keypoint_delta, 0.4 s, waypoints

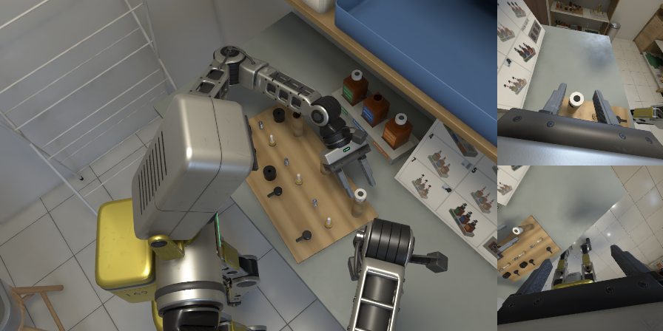R 113 840 202, 0 100 0, 12 0 -99, 110. L 143 1038 478, 38 62 -69, -88 0 -48, 50. Base. Camera 2049, -11 88 47, 99 13 0

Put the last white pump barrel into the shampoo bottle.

R500500500 L501531500
